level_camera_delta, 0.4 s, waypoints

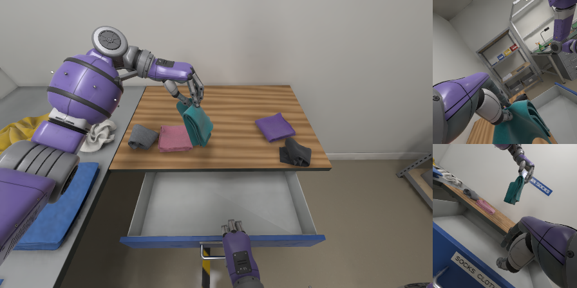R 34 546 110, -5 88 48, -14 -48 87, 23, tips 15 28 124, 21 66 125, 4 66 125, -12 66 122. L -60 294 400, 42 91 -1, -91 42 0, 4, tips 15 -32 125, 22 -51 126, 3 -52 126, -13 -47 122. Base. Head 0 50. Camera 1378, 0 77 64, 100 0 0

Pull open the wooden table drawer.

R500499501501500500501t500500500i500501500m500501500r500499499 L500498500500500500496t504466485i496520491m502510494r500500500 B500500500 E500499
